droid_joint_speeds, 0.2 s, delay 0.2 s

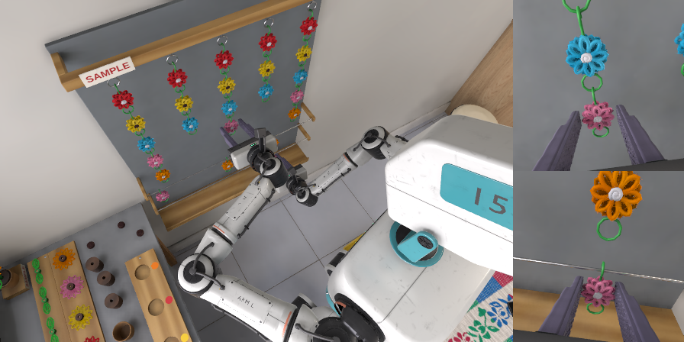R joints 58 18 -117 76 -10 -76 -52, 604 -166 9, 90 -23 -38, -25 -97 0, 45. L joints 79 23 -83 105 17 -72 -104, 634 -9 348, 90 -22 -38, -24 -97 0, 52. Torso joints 322. Base. Camera 144 354 1190, 34 -33 -88, -69 -73 0

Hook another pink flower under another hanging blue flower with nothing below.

[0.02, 0.12, 0.00, 0.49, -0.03, -0.37, -0.07, 0.66, -0.20, 0.22, -0.12, 0.33, -0.26, -0.06, 0.16, 0.59, 0.000, 0.000, 0.000, 0.00]
